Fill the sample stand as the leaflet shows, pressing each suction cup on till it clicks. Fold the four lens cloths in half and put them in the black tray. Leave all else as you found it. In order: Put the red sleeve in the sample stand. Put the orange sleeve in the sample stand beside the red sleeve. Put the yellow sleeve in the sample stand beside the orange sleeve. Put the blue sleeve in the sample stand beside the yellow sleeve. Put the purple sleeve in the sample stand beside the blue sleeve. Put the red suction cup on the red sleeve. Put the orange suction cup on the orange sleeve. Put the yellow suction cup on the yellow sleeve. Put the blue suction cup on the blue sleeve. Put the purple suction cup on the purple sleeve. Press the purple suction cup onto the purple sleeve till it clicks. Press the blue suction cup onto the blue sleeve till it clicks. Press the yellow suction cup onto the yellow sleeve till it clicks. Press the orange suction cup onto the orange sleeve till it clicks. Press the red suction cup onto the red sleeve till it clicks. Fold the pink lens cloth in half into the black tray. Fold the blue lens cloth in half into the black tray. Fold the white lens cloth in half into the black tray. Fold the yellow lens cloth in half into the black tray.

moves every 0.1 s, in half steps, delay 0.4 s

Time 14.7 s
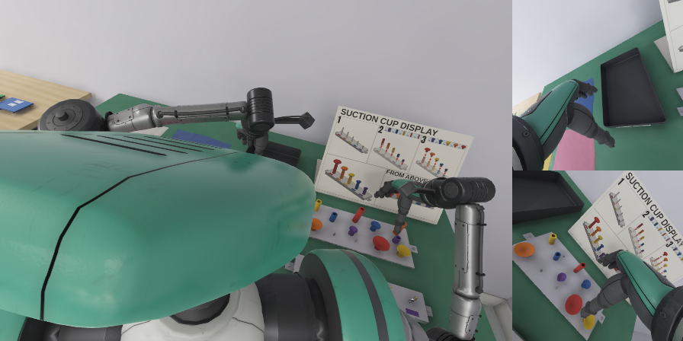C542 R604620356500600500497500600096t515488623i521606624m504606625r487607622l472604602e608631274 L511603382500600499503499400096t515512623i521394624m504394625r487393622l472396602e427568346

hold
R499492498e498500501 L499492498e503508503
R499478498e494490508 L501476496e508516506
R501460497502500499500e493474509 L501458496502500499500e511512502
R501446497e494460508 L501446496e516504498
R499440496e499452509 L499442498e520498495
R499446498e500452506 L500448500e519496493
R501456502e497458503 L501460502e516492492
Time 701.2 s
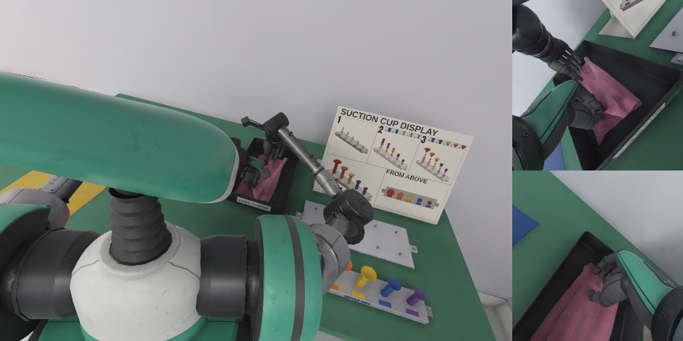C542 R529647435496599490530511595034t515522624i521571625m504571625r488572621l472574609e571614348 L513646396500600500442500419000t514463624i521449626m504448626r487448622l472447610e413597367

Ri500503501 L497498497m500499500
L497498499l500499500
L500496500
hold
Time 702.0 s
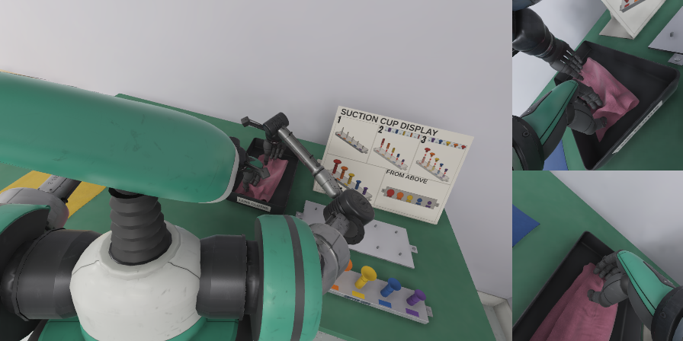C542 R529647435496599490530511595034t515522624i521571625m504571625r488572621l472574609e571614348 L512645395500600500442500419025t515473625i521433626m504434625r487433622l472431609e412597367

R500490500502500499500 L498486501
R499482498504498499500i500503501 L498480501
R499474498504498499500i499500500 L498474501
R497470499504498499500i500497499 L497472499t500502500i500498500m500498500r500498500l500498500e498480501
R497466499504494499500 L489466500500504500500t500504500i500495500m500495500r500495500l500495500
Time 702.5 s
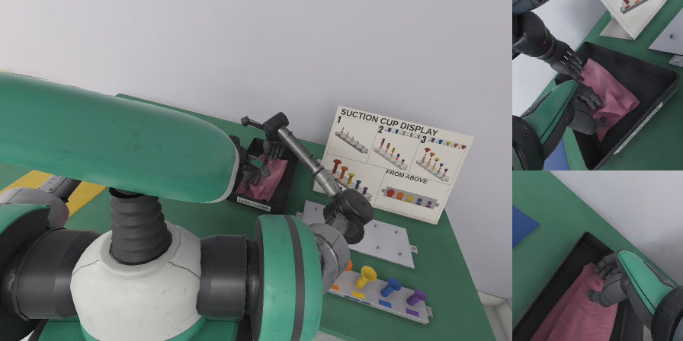C542 R529646435496599490530511595035t515522624i521573626m504571625r488572621l472574609e571614348 L512644395500600500442500419025t515473625i521433626m504434625r487433622l472431609e412596367

R496462501506486498500 L482462502500510500500
R495452504506476498500 L476454504500514500500
R494446502506468500500 L473454503500516500500
R494444502506466500500 L472454506500516500500
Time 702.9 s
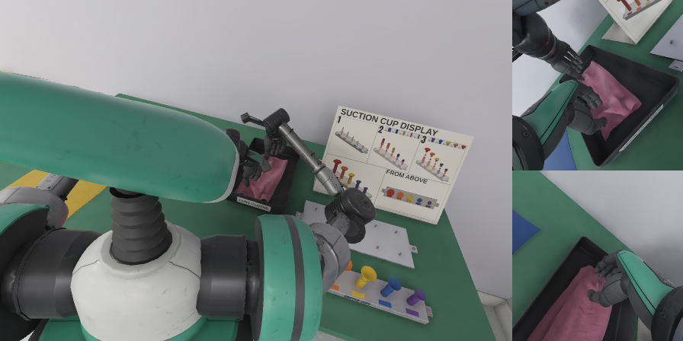C542 R529641435498600493529508595035t515522624i521572625m504571625r488572621l472574609e572613348 L512639395500600500441500419027t515474625i521432626m504432625r487432622l472430609e412594367

R494448502506468500500 L474458505500516500500
R496460501504476499500 L480466503500512500500
R499474503502484499500 L488478502
R499486503 L494490500498504501500
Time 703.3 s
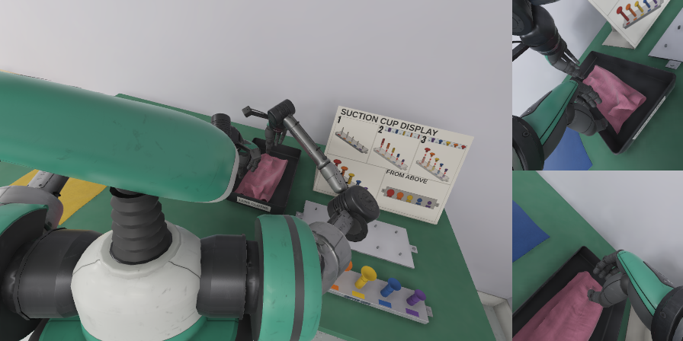C542 R528631436499600497511503599035t515522624i521572625m504571625r488572621l472574609e573611348 L507630396500600500433500425034t515477625i521429626m504429625r487428622l472426609e406591366

hold
L500500500500500500500
hold
hold
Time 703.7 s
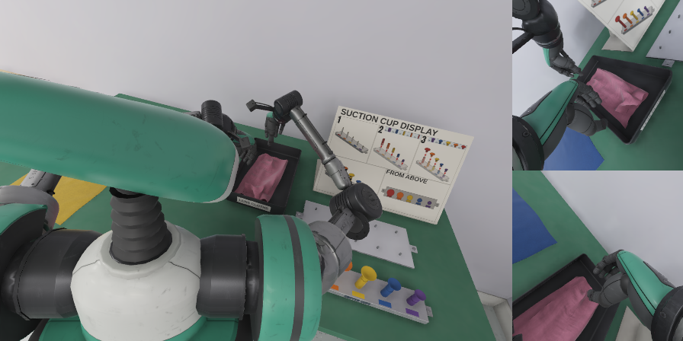C542 R527624437500600499495501600035t515522624i521572625m504571625r488572621l472574609e573608348 L503624397500600501428500430034t515477625i521429626m504429625r487428622l472426609e402589366

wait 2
B501503500
B504511500
B509523500
B514536500
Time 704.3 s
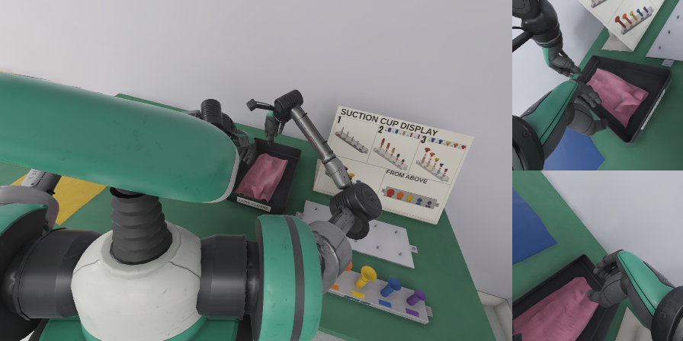C542 R527624437500600499495501600035t515522624i521572625m504571625r488572621l472574609e573608348 L503624397500600500428500430034t515477625i521429626m504429625r487428622l472426609e402589366

B517547500
B520554500
B522559500
B524562500
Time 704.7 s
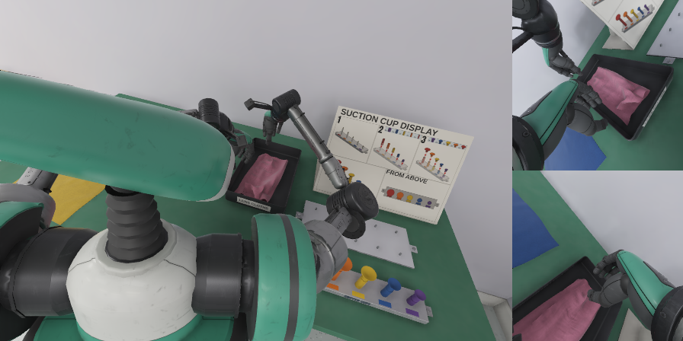C542 R524624438500600499495501600035t515522624i521572625m504571625r488572621l472574609e569608350 L500624398499600500428500431034t515477625i521429626m504429625r487428622l472426609e397589367

R500500500 B523561500
B522557500
B519551500
B516543500
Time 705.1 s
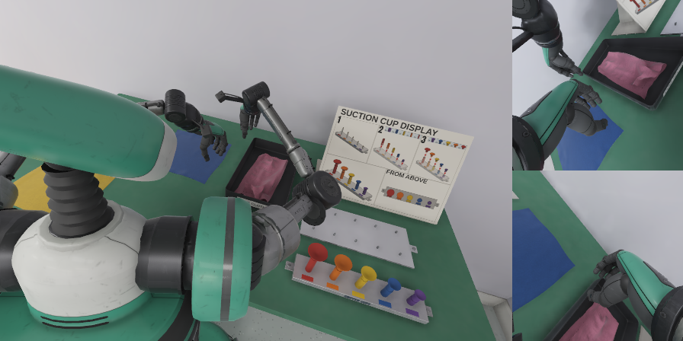C542 R501624446500600499495501600035t515522624i521572625m504571625r488572621l472574609e547608357 L477624406500600500428500430034t515477625i521429626m504429625r487428622l472426609e376589375

B512532500
B507519500
hold
hold
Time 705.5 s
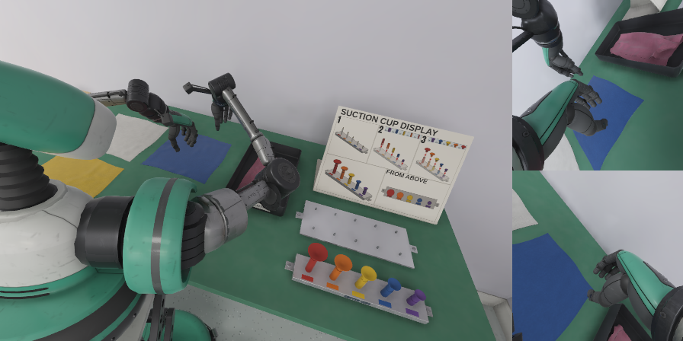C542 R476624454500600499495501600035t515522624i521572625m504571625r488572621l472574609e523608366 L452624415500600500428500430034t515477625i521429626m504429625r487428622l472426609e352589383

hold
hold
hold
hold
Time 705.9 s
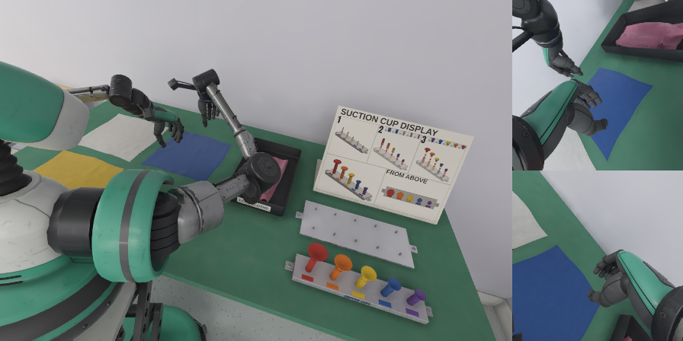C542 R467624458501600499495501600035t515522624i521572625m504571625r488572621l472574609e514608369 L443624418501600500428500430034t515477625i521429626m504429625r487428622l472426609e343589386

hold
hold
hold
hold
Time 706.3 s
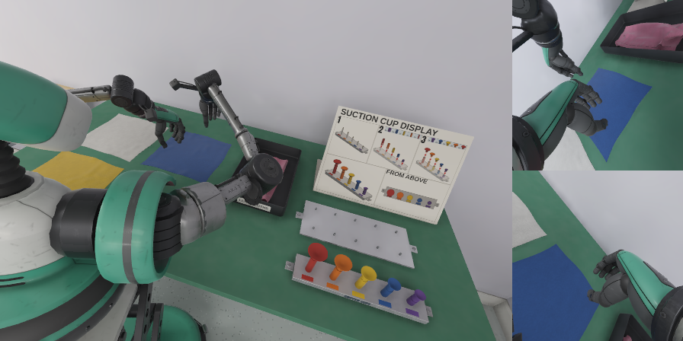C542 R468624457500600499495501600035t515522624i521572625m504571625r488572621l472574609e514608369 L444624417500600500428500430034t515477625i521429626m504429625r487428622l472426609e343589386

R498500501500496500500i500501500m500501500r500501500l500501500 L500502500500504500500
R498504501502490499500 L502504499500510500500t500501500i500499500m500499500r500499500l500499500
R496508501504482499500 L502508499500518500500
R492510503503476497500 L502510499500526500500
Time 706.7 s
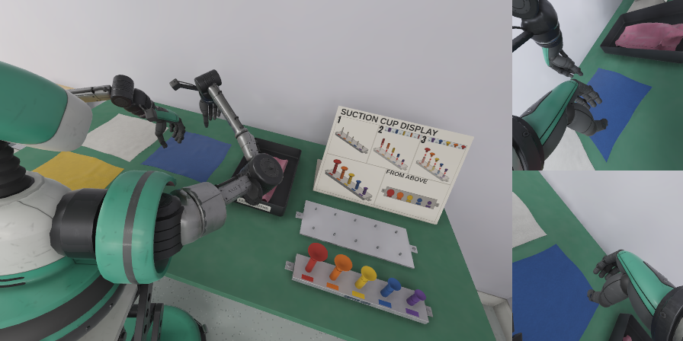C542 R468624457500600499495501600035t515522624i521572625m504571625r488572621l472574609e514608369 L444624417500600500428500430034t515477625i521429626m504429625r487428622l472426609e343589386

R491512503503472497500 L502512499500530500500
R491514503504470499500 L504514499500530500500
R492514503506468498500 L504514499500532500500
R493512505506468498500 L506514498500532500500
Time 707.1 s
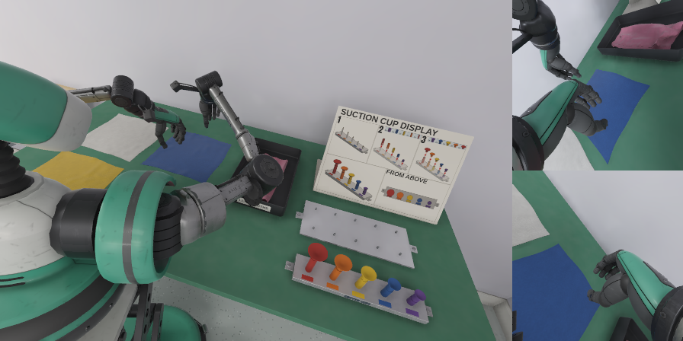C542 R468625458501600500489500599036t515522624i521572625m504572625r488573621l472575609e515609368 L444625417500600500423500436035t515478625i521428626m504428625r487427622l472426609e342590386

R493512505506470498500 L504514499500532500500
R493514505504470499500 L504514499500532500500
R492514503503470497500 L504514499500532500500
R492514503505468496500 L504514499500532500500e509512501
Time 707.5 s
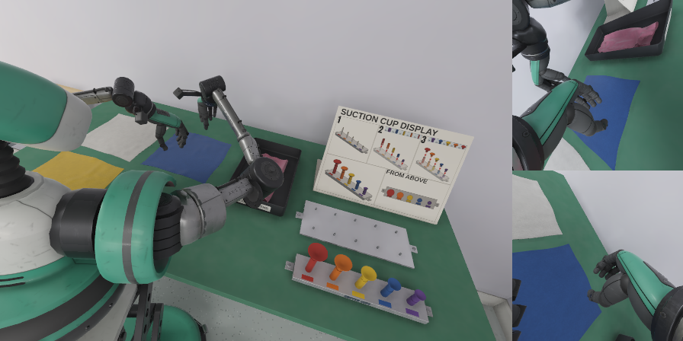C542 R466628458502600503468498595036t515522624i521572625m504572625r488573621l472575609e515610367 L445628417500600500411500454035t515478625i521428626m504428625r487427622l472425609e342594387

R491514503505468496500 L504516499499532498500e511512500
R493516505504470499500 L502518499499530498500
R494518502504470499500 L500518500499530498500
R496524501503470497500 L500522500500532500500
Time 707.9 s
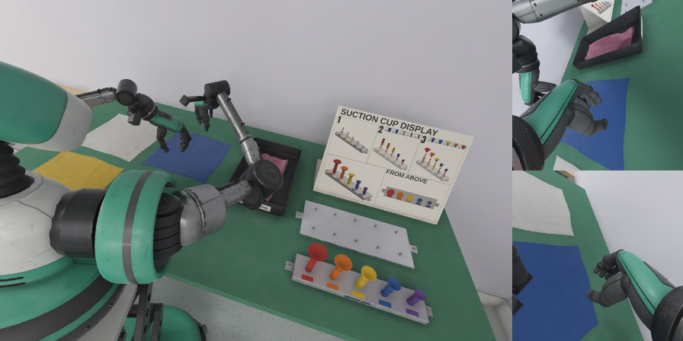C542 R464630460503600507448496585036t515522624i521573625m504572625r488573621l472575609e515612367 L446631417500600500403500476035t515478625i521428626m504428625r487427622l472425609e344598387

R495522504503468497500 L500522500500532500500
R495520504503468497500 L500522500499532498500
R497520503503470497500 L500520500499530498500
R497520503503474497500 L500518500499528498500
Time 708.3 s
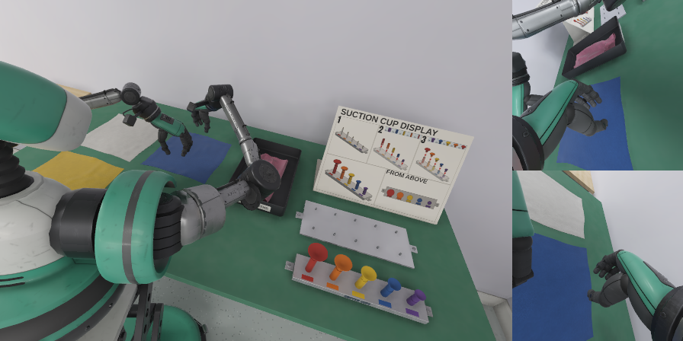C542 R463634461503599511430495571036t515522624i521573625m504572625r488573621l472575609e513613368 L446634417501600500400501498035t515478625i521428626m504428625r487427622l472425609e346601387

R496514501503480497500 L500514500501522497500
R498508501501486497500 L500508500502514499500
R500504500 L500504500
R500500500500498500500 L500500500500502500500
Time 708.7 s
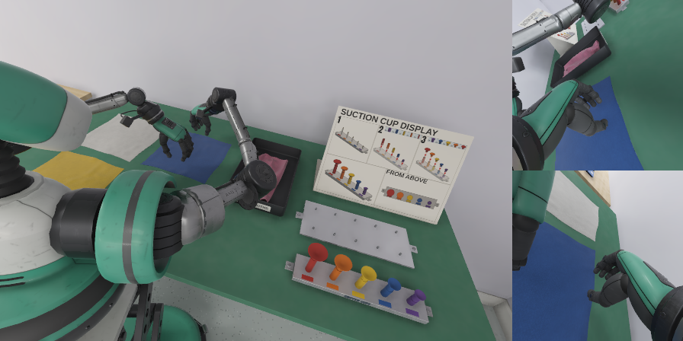C542 R462639461503599514416495553036t515522624i521573625m504572625r488573621l472575609e511615369 L446639417502600499402502521035t515478625i521428626m504428625r487427622l472425609e350605387

R499500498
hold
hold
hold
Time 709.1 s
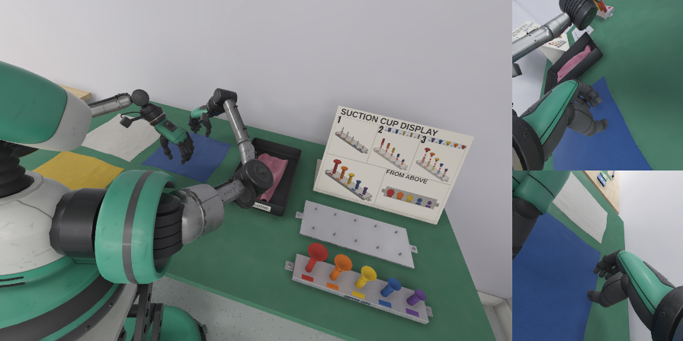C542 R462641462503599515410496544036t515522624i521573625m504572625r488573621l472575609e509615371 L446641417503600499405503532035t515478625i521428626m504428625r487427622l472425609e353606386

hold
R500502500 L499502498
R500506500 L499506498
R500512500 L499514498
R500516500 L500518500
R502518499 L499520498499500503500
R502518499 L497518499
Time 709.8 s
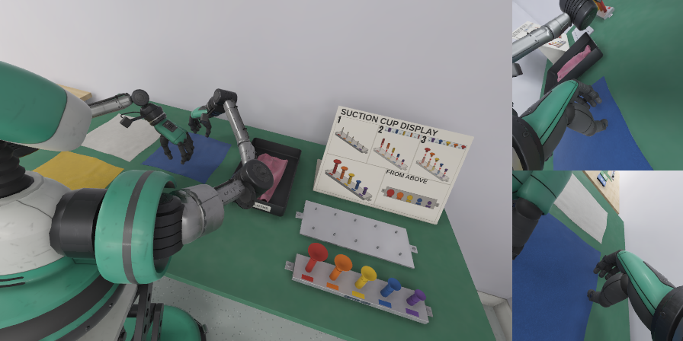C542 R462641462503599515410496544036t515522624i521573625m504572625r488573621l472575609e509615371 L446641417503600499405503532035t515478625i521428626m504428625r487427622l472425609e352606386

R502514499 L499514498
R499510498 L500510500
hold
hold
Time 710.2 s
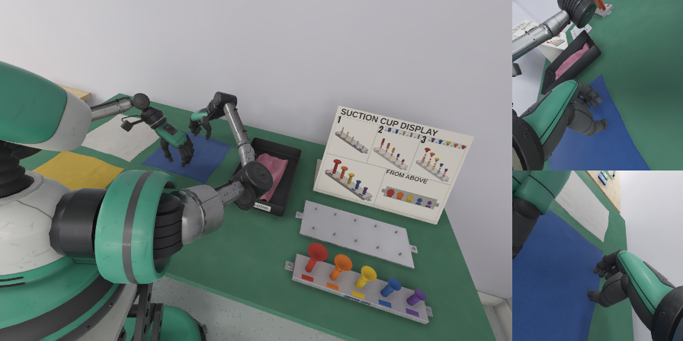C542 R462645462503599515410496544036t515522624i521573625m504572625r488573621l472575609e509617370 L446645417502600499405503532035t515478625i521428626m504428625r487427622l472425609e352608386

R500498500
hold
hold
R500502500 L499502498
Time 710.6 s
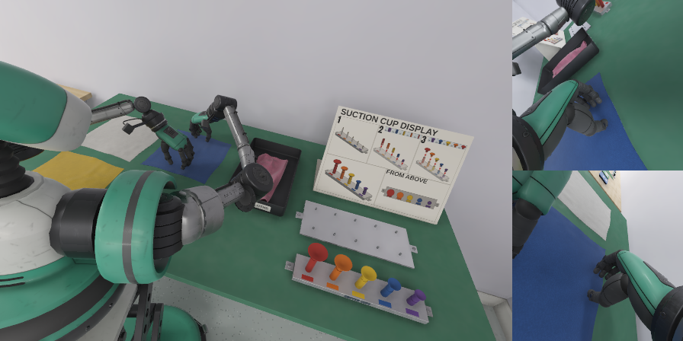C542 R462647462503599515410496544036t515522624i521573625m504572625r488573621l472575609e509618370 L446647417502600499405502532035t515478625i521428626m504428625r487427622l472425609e353609386

R500506500 L499506498
R500508500 L500508500
R501506502 L500506500
R501506502 L500506500
R500506500 L500508500
R500508500t500499500 L500508500
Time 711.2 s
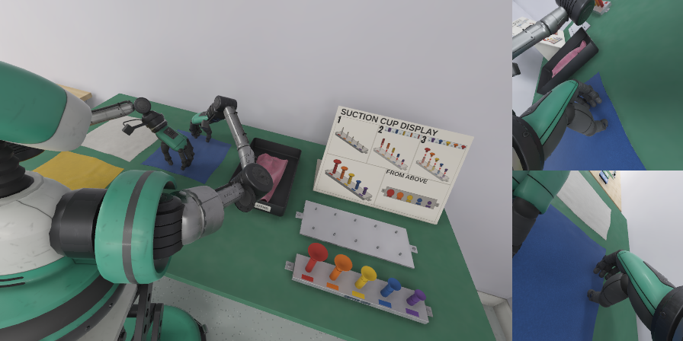C542 R462648462503599515410496544036t515522624i521573625m504572625r488573621l472575609e509618370 L446648416502600499405502532035t515478625i521428626m504428625r487427622l472425609e352609386

L500510500t500501500
hold
R501508502t501503500i500498500m500498500r500497500l500498500 Lt501496500i500504500m500503500r500504500l500504500
Rt501505500i500496500m500496500r500495500l500496500 L500508500t501495500i500506500m500505500r500506500l500506500
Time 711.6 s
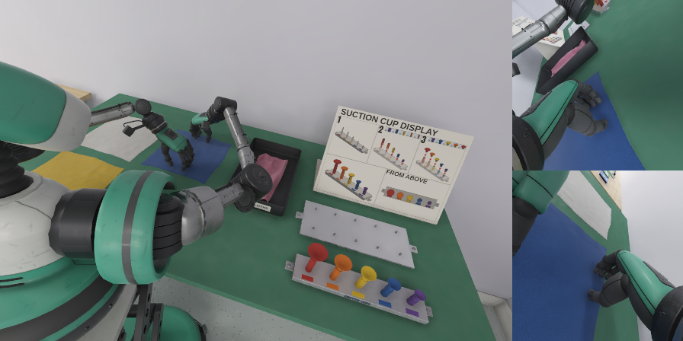C542 R462648462503599515410496544036t515522624i521573625m504572625r488573621l472575609e509618370 L446649416502600499405502532035t515478625i521428626m504428625r487427622l472425609e353610386

Ri500496500m500496500l500496500 Lt501494500m500505500r500506500l500506500
Ri500496500m500496500r500495500l500495500 Lt501493500i500507500m500505500r500506500l500505500
Rt500505500i500496500m500496500r500495500l500495500 L501506502i500507499m500505500r500506500l500505500
Rt500506500i500496500m500496500r500495500l500494500 Lt501491499i500508499m500505500r500506500l500505500
Ri500496500m500496500r500495500l501494500 Lt501490499i500507499m500505500r500506500l500505500
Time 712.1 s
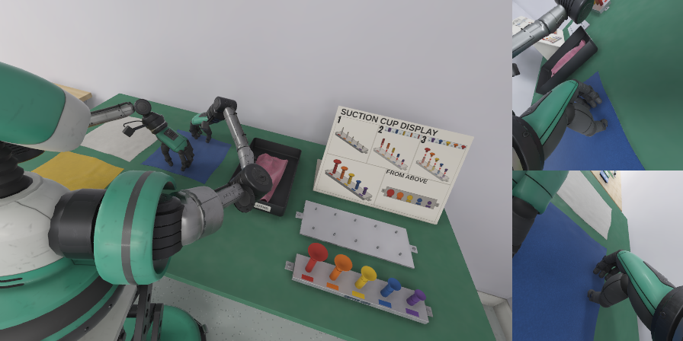C542 R462648462503599515410496544033t515522624i521571625m504570625r488570621l472573609e509618370 L446649416502600499405502532033t514478625i521429626m504430625r487430622l472429609e353610386

Rt501508499i500496500m500496500r500495500l501494500 Li500505500m500505500r500506500l500505500
Rt501509499i500496500m500496500r500495500l500494500 Lt501490499i500504500m500505500r500506500l501505500
Ri500495500m500495500r500495500l500494500 Lt501489499i500504500m500505500r500506499l501505500
R499508503t500510499i500495500m500495500r500495500l500494500 Lt501488499i500505500m500505500r500506499l500505500
